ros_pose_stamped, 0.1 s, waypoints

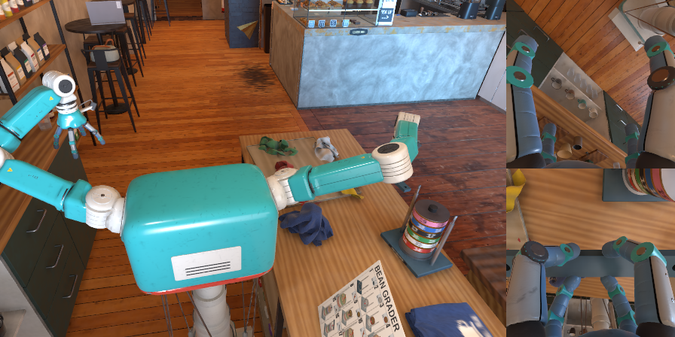R 141 -724 320, 0 1 -100, -78 63 0, 36, tips 0 -24 121, 25 0 122, 0 25 122, -25 0 122. L 333 374 462, 0 0 -100, 0 -100 0, 126, tips 0 73 123, 73 0 123, 0 -73 123, -73 0 123. Base. Camera -738 20 1073, 79 -19 -59, -22 -98 2
right_pose: {position: {x: 0.1415, y: -0.7239, z: 0.3201}, orientation: {x: -0.429, y: 0.903, z: 0.004, w: 0.004}}
right_gripper: {position: 0.0356}
right_thumb: {thumb_x: 0.0000, thumb_y: -0.0239, thumb_z: 0.1214}
right_index: {index_x: 0.0249, index_y: 0.0000, index_z: 0.1215}
right_middle: {middle_x: 0.0000, middle_y: 0.0251, middle_z: 0.1218}
right_ring: {ring_x: -0.0252, ring_y: 0.0000, ring_z: 0.1218}
left_pose: {position: {x: 0.3327, y: 0.3739, z: 0.4622}, orientation: {x: 1.000, y: 0.001, z: 0.000, w: 0.001}}
left_gripper: {position: 0.1261}
left_thumb: {thumb_x: 0.0000, thumb_y: 0.0727, thumb_z: 0.1231}
left_index: {index_x: 0.0728, index_y: 0.0000, index_z: 0.1231}
left_middle: {middle_x: 0.0000, middle_y: -0.0728, middle_z: 0.1231}
left_ring: {ring_x: -0.0728, ring_y: 0.0000, ring_z: 0.1231}
base: {forward: 0.0000, left: 0.0000, turn_left: 0.000}

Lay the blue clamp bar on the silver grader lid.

right_pose: {position: {x: 0.0641, y: -0.7815, z: 0.3334}, orientation: {x: -0.414, y: 0.910, z: -0.001, w: 0.001}}
right_gripper: {position: 0.0213}
right_thumb: {thumb_x: 0.0000, thumb_y: 0.0035, thumb_z: 0.1044}
right_index: {index_x: -0.0139, index_y: 0.0000, index_z: 0.0936}
right_middle: {middle_x: 0.0000, middle_y: -0.0139, middle_z: 0.0928}
right_ring: {ring_x: 0.0148, ring_y: 0.0000, ring_z: 0.0928}
left_pose: {position: {x: 0.3334, y: 0.3741, z: 0.4619}, orientation: {x: 1.000, y: 0.000, z: 0.000, w: 0.000}}
base: {forward: -0.0001, left: 0.0000, turn_left: 0.000}
